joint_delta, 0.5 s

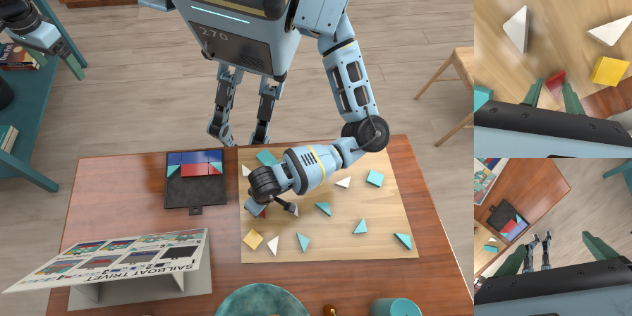R joints 137 53 -88 101 109 -107 51, 461 -294 408, 0 0 -100, 0 -100 0, 110. L joints 67 44 -59 98 59 -91 116, 479 270 30, 0 1 -100, 94 -33 -1, 40. Torso joints 439. Camera 748 328 918, -40 -20 -89, -41 91 -2

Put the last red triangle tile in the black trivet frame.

L508501506513508483505485
